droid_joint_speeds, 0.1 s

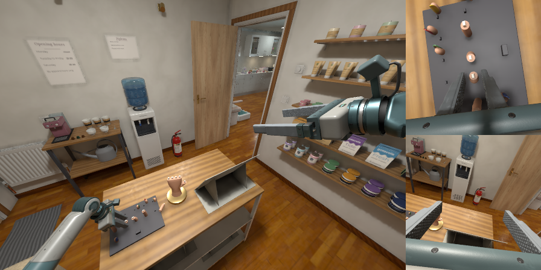R joints 73 51 -23 143 -106 88 39, 525 -184 670, 76 50 -41, 59 -80 12, 128. L joints 0 39 2 98 50 -83 126, 509 455 48, 24 -21 -95, -83 -55 -9, 34. Torso joints 892. Base. Camera 145 6 841, 86 5 -52, 6 -100 0

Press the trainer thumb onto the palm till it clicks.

[0.00, 0.00, 0.00, 0.00, 0.00, 0.00, 0.00, 0.00, -0.04, -0.01, -0.01, 0.06, -0.09, 0.05, 0.03, 0.74, 0.000, 0.000, 0.000, 0.00]
